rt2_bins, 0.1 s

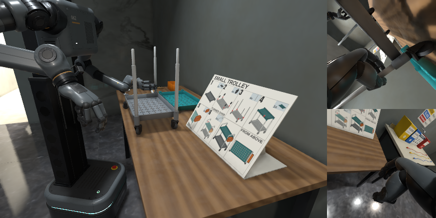R 396 -449 174, -1 0 -100, 97 -26 -1, 50, tips 17 13 123, 27 80 125, 6 80 125, -13 40 66. L 442 244 143, 98 17 3, -17 98 1, 17, tips 14 -32 123, 25 -65 125, 6 -65 124, -14 -43 57. Base. Camera 707 -908 413, -17 92 -35, 98 18 0

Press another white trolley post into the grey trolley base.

0 128 128 128 128 128 128 122 128 128 128 128 128 128 128 128 128 128 128 128 128 128 128 128 128 128 171 129 129 128 128 128 128 128 128 128 128 128 130 128 128 128
